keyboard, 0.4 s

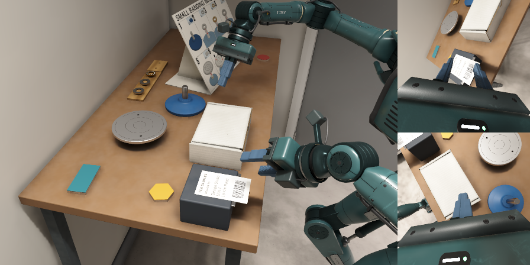R 74 456 872, -34 82 -46, -84 -5 55, 0. L 124 462 522, -59 55 59, 72 69 6, 48. Base. Camera 609, 1 59 81, 100 -1 0

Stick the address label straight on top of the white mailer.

R> d14 r5 w11 i2 q13 l4 L> d9 f16 s31 k5 e10 j5
